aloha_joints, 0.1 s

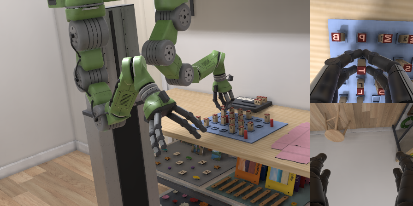R joints 8 -14 44 106 149 112 48, 566 -239 1083, 71 0 -71, 0 100 0, 126, tips 18 -74 147, 18 74 147, -18 74 147, -18 -74 147. L joints 103 -44 79 62 149 105 -133, 9 548 865, -1 17 -99, 100 4 0, 0, tips 18 8 147, 18 -4 147, -18 -14 147, -18 16 147. Torso joints 768. Base. Camera 1406 -957 1518, -76 58 -28, 63 77 -10
[1.794, -0.771, 1.375, 1.076, 2.596, 1.829, -2.326, 0.00, 0.018, 0.008, 0.147, 0.018, -0.004, 0.147, -0.018, -0.014, 0.147, -0.018, 0.016, 0.147, 0.134, -0.247, 0.777, 1.853, 2.596, 1.956, 0.838, 1.00, 0.018, -0.074, 0.147, 0.018, 0.074, 0.147, -0.018, 0.074, 0.147, -0.018, -0.074, 0.147, 0.768, 0.000, 0.000, 0.000]

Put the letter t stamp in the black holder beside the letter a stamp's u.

[1.782, -0.765, 1.436, 1.086, 2.522, 1.933, -2.251, 0.00, 0.018, 0.004, 0.145, 0.018, 0.003, 0.144, -0.018, -0.008, 0.145, -0.018, 0.009, 0.145, 0.134, -0.247, 0.777, 1.854, 2.597, 1.957, 0.839, 1.00, 0.018, -0.074, 0.147, 0.018, 0.074, 0.147, -0.018, 0.074, 0.147, -0.018, -0.074, 0.147, 0.768, 0.000, 0.000, 0.000]
